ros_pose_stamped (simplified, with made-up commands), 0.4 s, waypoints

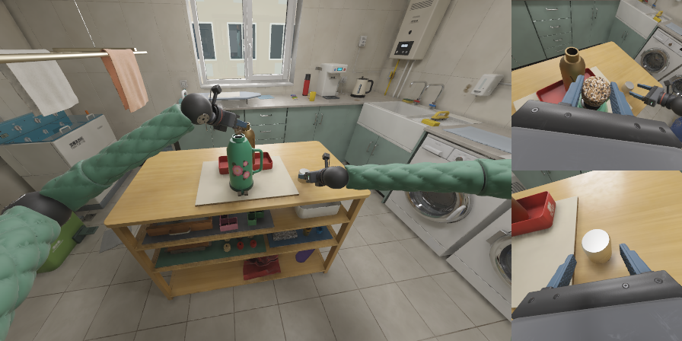R 781 -367 63, 83 7 -56, 8 -100 0, 80. L 819 -40 328, 65 -60 -47, -68 -73 0, 46. Base. Head -8 35. Camera 150 -16 570, 81 -11 -58, -14 -99 0
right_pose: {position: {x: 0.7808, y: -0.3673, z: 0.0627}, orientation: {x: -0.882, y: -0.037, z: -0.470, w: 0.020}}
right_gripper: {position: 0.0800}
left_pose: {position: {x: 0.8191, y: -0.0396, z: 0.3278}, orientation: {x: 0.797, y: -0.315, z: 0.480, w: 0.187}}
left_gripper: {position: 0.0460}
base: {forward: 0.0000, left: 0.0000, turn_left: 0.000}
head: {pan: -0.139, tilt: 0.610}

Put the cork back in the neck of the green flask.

right_pose: {position: {x: 0.7814, y: -0.3669, z: 0.0628}, orientation: {x: -0.882, y: -0.037, z: -0.470, w: 0.020}}
left_pose: {position: {x: 0.8188, y: -0.0389, z: 0.3217}, orientation: {x: 0.797, y: -0.317, z: 0.478, w: 0.189}}
left_gripper: {position: 0.0361}
base: {forward: 0.0001, left: 0.0000, turn_left: 0.000}
